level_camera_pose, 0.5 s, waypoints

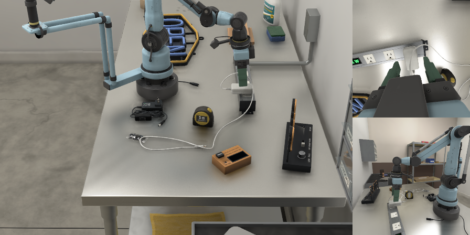R 214 945 1685, 10 100 -1, -3 0 -100, 64. Camera 1053, -1 55 84, 100 2 0
R553736671510600499497500400064

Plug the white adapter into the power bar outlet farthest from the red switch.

R543725672503600500497500400064
